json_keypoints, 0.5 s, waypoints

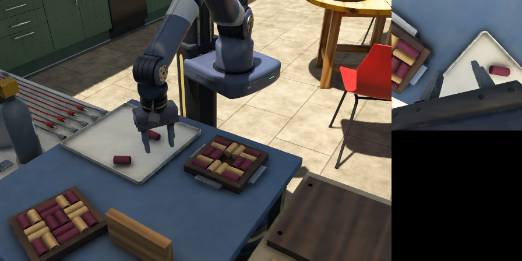R 295 -515 83, 1 1 -100, -30 -95 -1, 58. Base. Camera 1018 -954 692, -65 51 -56, 63 77 -3
{"arm": {"points": [293.7, -515.9, 202.6, 306.4, -477.6, 83.0, 283.0, -552.1, 82.2]}, "base": [0.0, 0.0, 0.000]}

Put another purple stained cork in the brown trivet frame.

{"arm": {"points": [208.2, -587.3, 184.6, 234.4, -557.6, 64.8, 182.8, -616.2, 64.4]}}
